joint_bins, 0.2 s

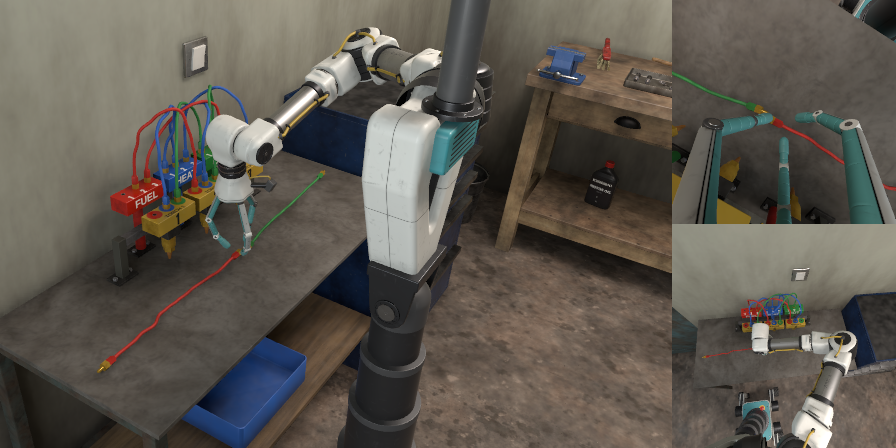R joints 83 42 -112 119 69 -76 -8, 474 -168 54, 1 -12 -99, 1 99 -12, 40, tips 0 -27 199, 23 13 200, -23 13 200. Torso joints 439. Base. Camera -289 876 929, 38 -76 -53, -87 -49 8

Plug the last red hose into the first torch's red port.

127 128 127 122 127 131 118 58 128 128 128 128 128 128 128 128 128 128 128 128 128
